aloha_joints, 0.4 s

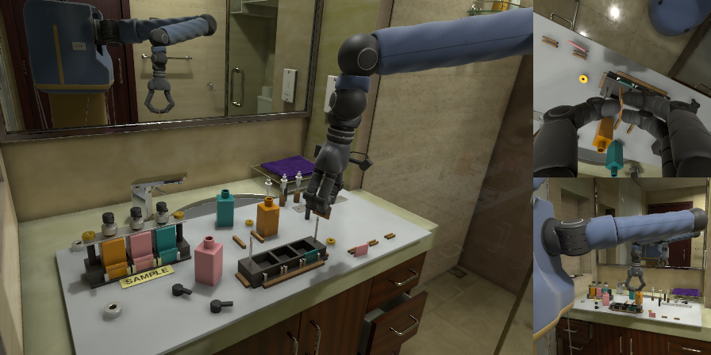R joints 110 64 -117 121 -73 1 43, 640 -390 975, 7 6 -100, -22 97 4, 0, tips 0 -13 158, 15 9 160, -15 9 159. Torso joints 736. Base. Camera 192 242 1348, 67 -65 -37, -68 -73 6
[1.923, 1.110, -2.042, 2.112, -1.273, 0.020, 0.755, 0.00, 0.000, -0.013, 0.158, 0.015, 0.009, 0.160, -0.015, 0.009, 0.159, 0.736, 0.000, 0.000, 0.000]

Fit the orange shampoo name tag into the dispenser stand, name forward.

[1.915, 0.966, -2.015, 2.152, -1.221, 0.020, 0.316, 0.00, 0.000, -0.006, 0.154, 0.015, 0.003, 0.157, -0.015, 0.003, 0.157, 0.737, 0.000, 0.000, 0.000]
